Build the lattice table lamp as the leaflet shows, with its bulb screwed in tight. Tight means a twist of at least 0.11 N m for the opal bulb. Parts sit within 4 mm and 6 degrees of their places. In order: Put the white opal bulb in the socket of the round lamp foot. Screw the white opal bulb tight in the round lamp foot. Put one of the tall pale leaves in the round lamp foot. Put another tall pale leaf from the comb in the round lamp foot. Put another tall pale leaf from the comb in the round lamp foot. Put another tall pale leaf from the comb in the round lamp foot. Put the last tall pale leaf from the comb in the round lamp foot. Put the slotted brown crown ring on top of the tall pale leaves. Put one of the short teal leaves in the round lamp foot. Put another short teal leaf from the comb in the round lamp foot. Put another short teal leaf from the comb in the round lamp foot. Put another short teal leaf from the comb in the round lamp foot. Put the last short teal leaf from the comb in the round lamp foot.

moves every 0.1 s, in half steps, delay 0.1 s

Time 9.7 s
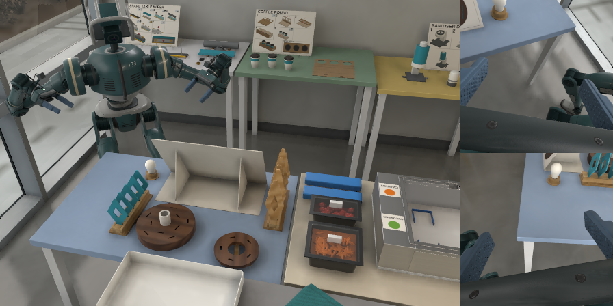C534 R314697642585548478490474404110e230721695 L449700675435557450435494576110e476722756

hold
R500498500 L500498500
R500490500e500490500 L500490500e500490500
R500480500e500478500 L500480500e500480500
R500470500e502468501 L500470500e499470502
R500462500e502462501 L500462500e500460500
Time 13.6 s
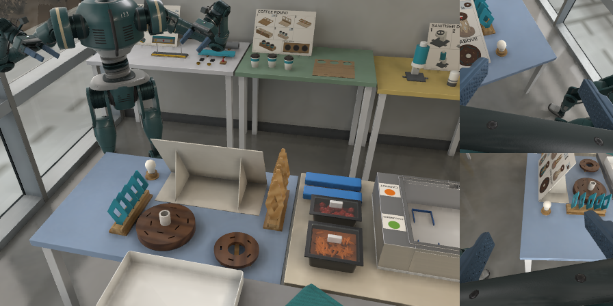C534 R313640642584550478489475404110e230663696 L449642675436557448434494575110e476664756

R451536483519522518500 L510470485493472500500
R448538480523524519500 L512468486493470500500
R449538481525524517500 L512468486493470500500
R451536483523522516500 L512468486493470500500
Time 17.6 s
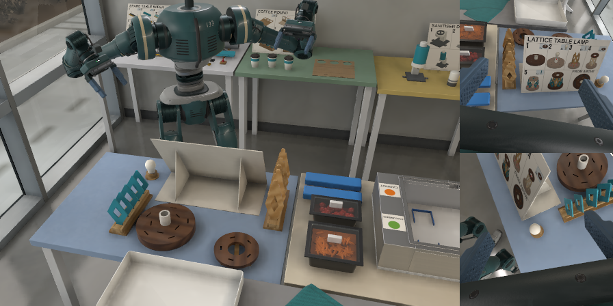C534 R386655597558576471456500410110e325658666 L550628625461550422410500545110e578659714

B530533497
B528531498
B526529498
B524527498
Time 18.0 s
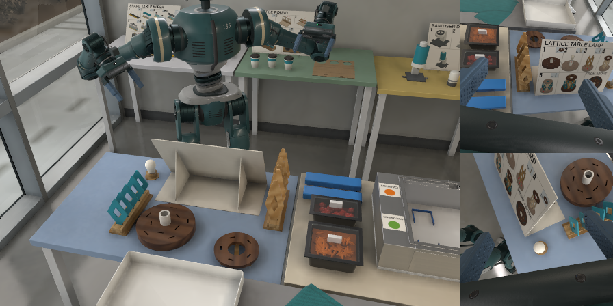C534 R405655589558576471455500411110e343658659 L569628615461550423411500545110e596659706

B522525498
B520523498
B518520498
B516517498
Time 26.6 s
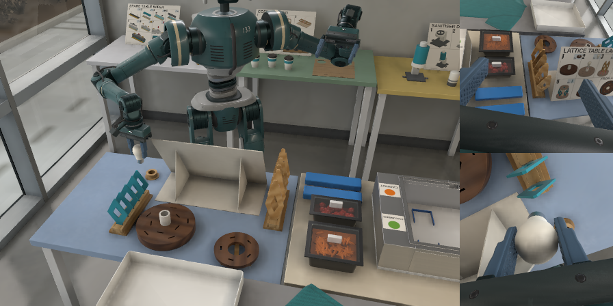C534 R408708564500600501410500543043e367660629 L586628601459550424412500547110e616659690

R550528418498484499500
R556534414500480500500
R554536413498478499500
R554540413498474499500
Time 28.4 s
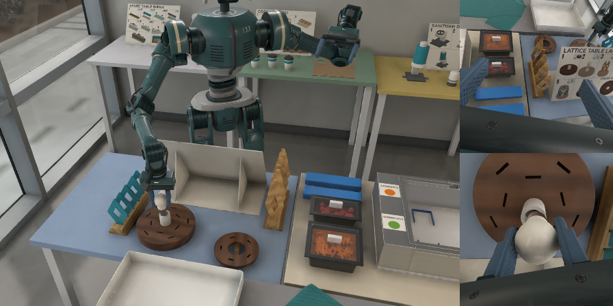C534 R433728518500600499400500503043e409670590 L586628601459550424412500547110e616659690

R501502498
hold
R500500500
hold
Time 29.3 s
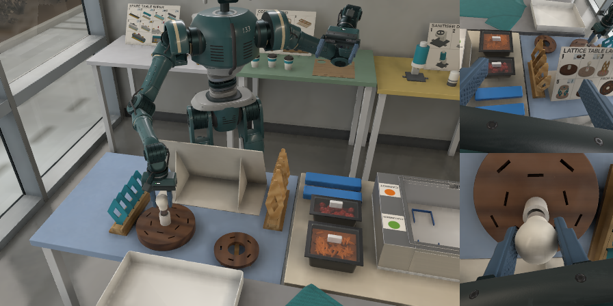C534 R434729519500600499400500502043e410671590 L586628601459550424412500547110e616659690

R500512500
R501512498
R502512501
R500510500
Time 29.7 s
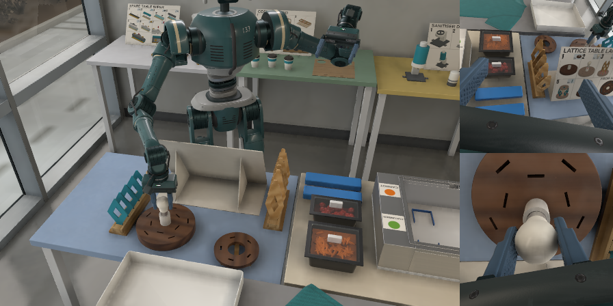C534 R434732518500600499400500503043e411671590 L586628601459550424412500547110e616659690

R500510500
R500500500
hold
hold
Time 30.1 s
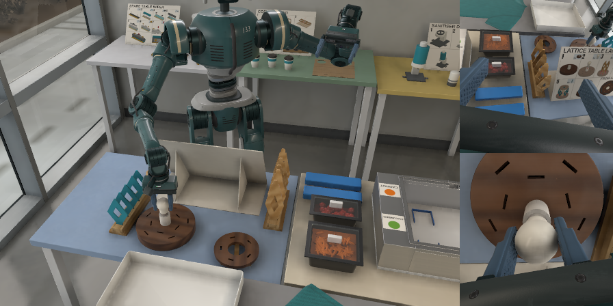C534 R434733518500600499400500503043e411671590 L586628601459550424412500547110e616659690

hold
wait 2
R500500503500506500500
R500500503500538500500
R500502503503576500500
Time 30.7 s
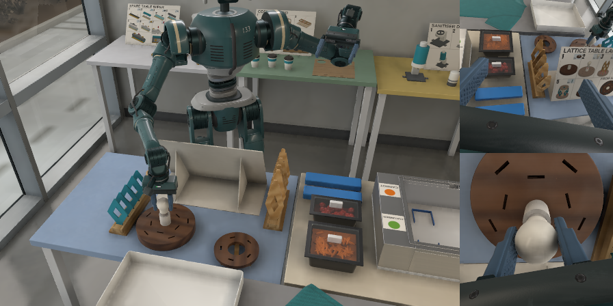C534 R434733518500600499400500504043e411671590 L586628601459550424412500547110e616659690

R502504501501594498500
R502504501501598498500
R502504501501598498500
R502504501501598498500
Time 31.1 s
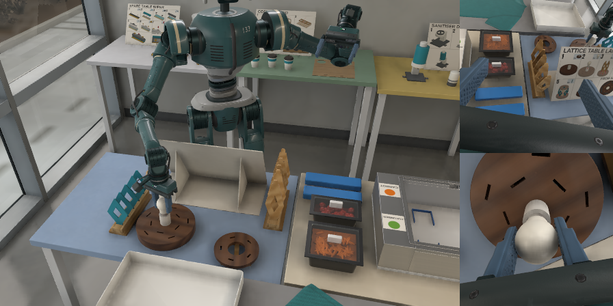C534 R434733518500600499421500561043e412673591 L586628601459550424412500547110e616659690

R503504500500598500500
R503504500498598499500
R503504500500598497500
R504502498500598497500
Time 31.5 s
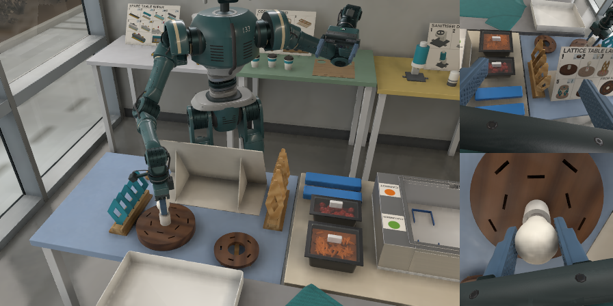C534 R434733519500600500481500598043e414674591 L586628601459550424412500547110e616659690

R504502498498598499500
R502502497498598499500
R502504497498598499500
R503504495498590499500
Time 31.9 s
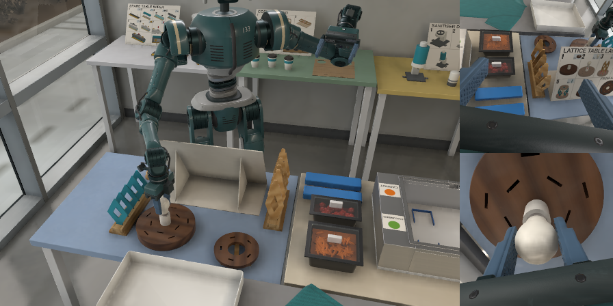C534 R434733519500600500542500591043e416676592 L586628601459550424412500547110e616659690

R503504495498558499500
hold
hold
hold
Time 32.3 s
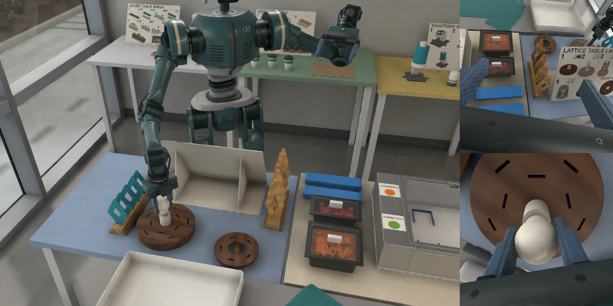C534 R434733519500600500582500558043e417677592 L586628601459550424412500547110e616659690

R501502498500500500500
hold
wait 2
R500500500
hold
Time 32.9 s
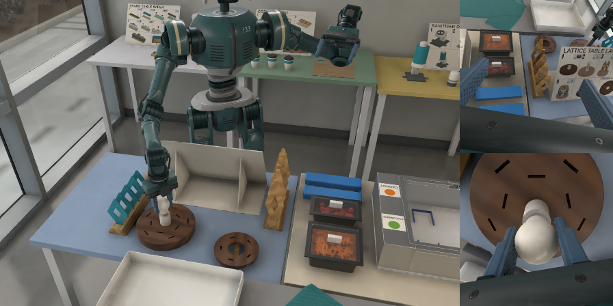C534 R434733519500600500582500558043e417677593 L586628601459550424412500547110e616659690

hold
hold
R500500500500500500514
hold
hold
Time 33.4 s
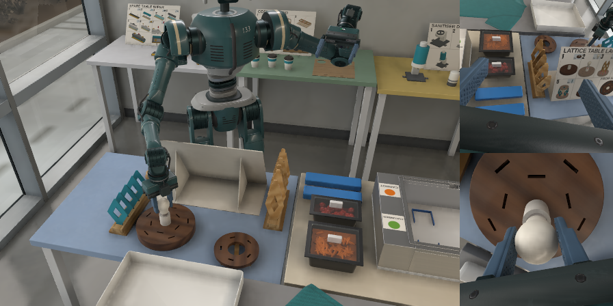C534 R434733519500600500582500558044e417678593 L586628601459550424412500547110e616659690

hold
R501500498500490500500
R502502497500452500500
R501502496500414500500
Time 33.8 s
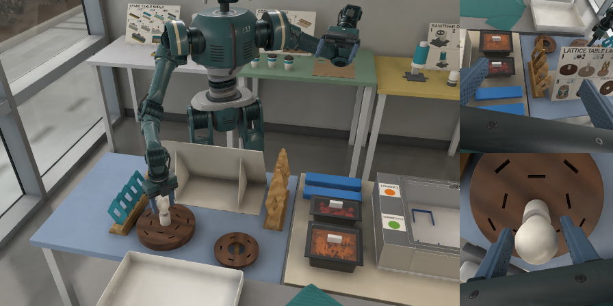C534 R434733519500600500580500560057e417677593 L586628601459550424412500547110e616659690

R500502497500396500500
R498500499500390500500
R500500500500390500500
R500500500500392500500
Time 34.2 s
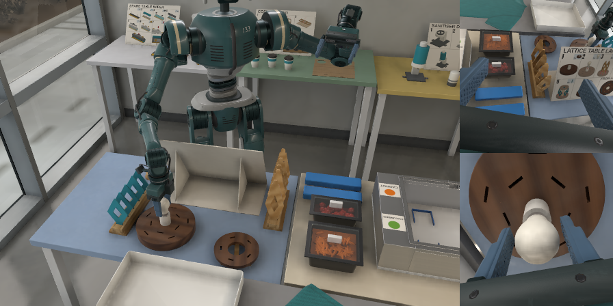C534 R434733519500600500532500595057e415675591 L586628601459550424412500547110e616659690

R502500501500390500500
R500500500500392500500e491494499
R500500500500392500500
R500500500500392500500
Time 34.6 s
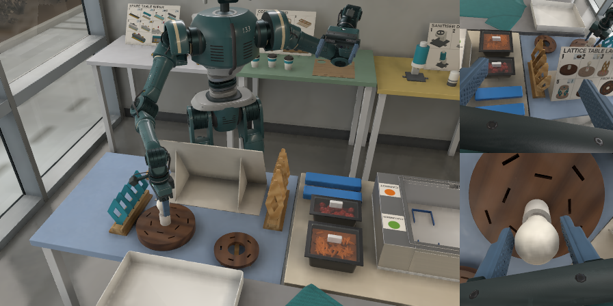C534 R434733519500600500445500583057e412672591 L586628601459550424412500547110e616659690

R500498500500392500500
R500500500500392500500
R500500500500392500500
R500500500500394500500
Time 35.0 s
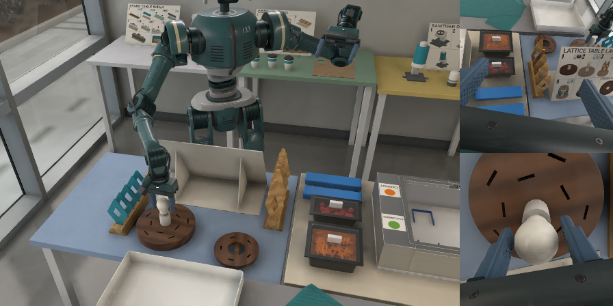C534 R434733519500600500402500518057e410670590 L586628601459550424412500547110e616659690

R501500498500394500500
R500500500500390500500e498496499
R500500500500390500500
R502500501500392500500
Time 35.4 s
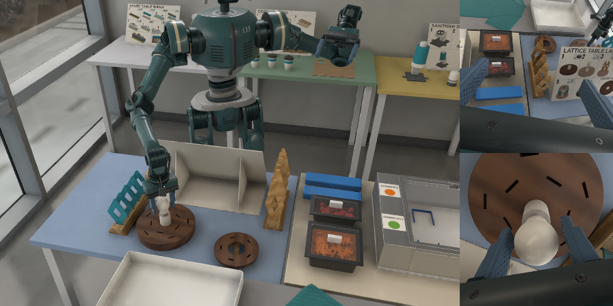C534 R434733518500600499418499443057e409668589 L586628601459550424412500547110e616659690

R500500500500392500500
R498500499500390500500
R498500499500392500500
R500500500500392500500
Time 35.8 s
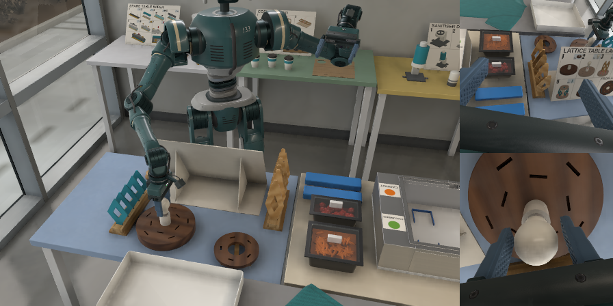C534 R435733519500600499475499403057e408666588 L586628601459550424412500547110e616659690

R500500500500392500500
R500500500500392500500
R500500500502390501500
R500500500500392500500
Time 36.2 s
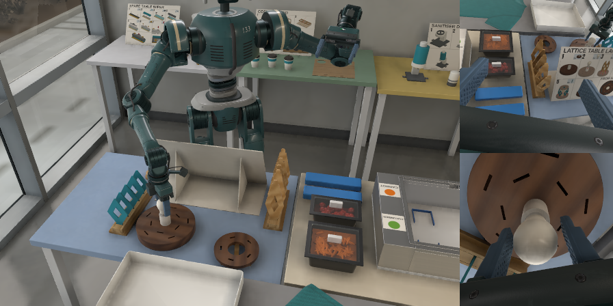C534 R434733519500600499560499420057e407664588 L586628601459550424412500547110e616659690

R500500500500392500500
R499500502500402500500e499500502
R500500500500440500500
R502502501500478500500
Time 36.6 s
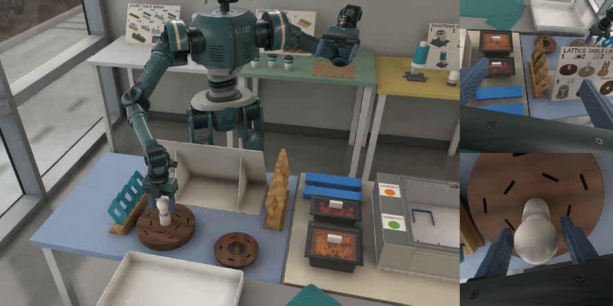C534 R434733519500600499599499485057e407663587 L586628601459550424412500547110e616659690

R500500500
R500500500500500500460
R500500500500502500460
R500500500500502500460
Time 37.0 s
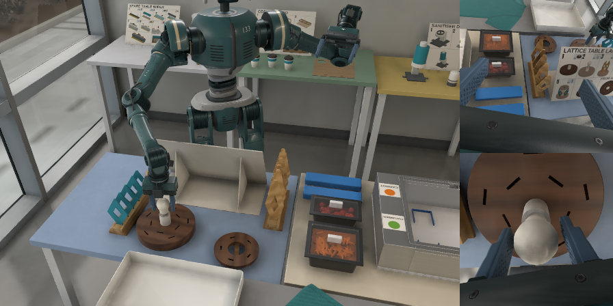C534 R434733519500600499600499494051e407663587 L586628601459550424412500547110e616659690

R500500500500500500460
R500500500500500500490
R500500500500500500490
R500500500500500500490
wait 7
R500498500
hold
hold
R500498500500544500500
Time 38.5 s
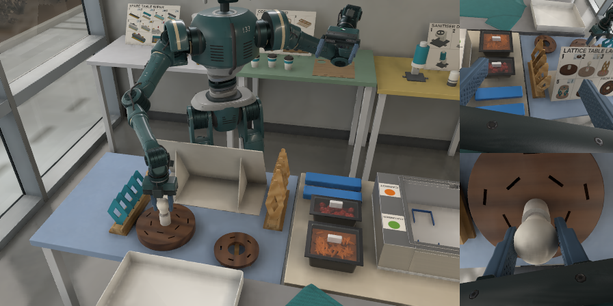C534 R434733519500600499600500494044e407663587 L586628601459550424412500547110e616659690

R500498500500588500500
R500498500500606500500
R500498500500606500500
R500498500500608500500
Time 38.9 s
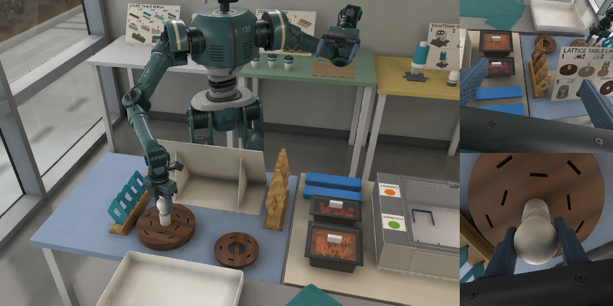C534 R434733519500600499578500438044e407664588 L586628601459550424412500547110e616659690

R500498500500608500500
R500498500500608500500
R500498500500608500500
R501498498500606500500e507512505
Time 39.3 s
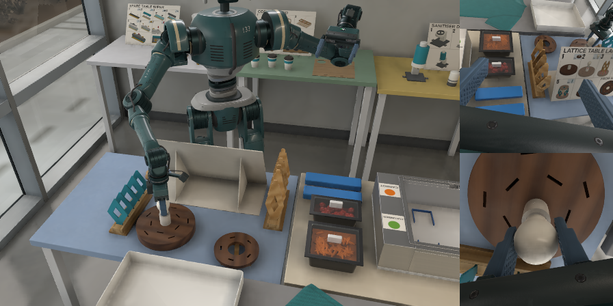C534 R434734519500600500511500401044e407665588 L586628601459550424412500547110e616659690

R501498498498606499500
R501498498498606499500
R500498497500608500500
R500498497498606499500
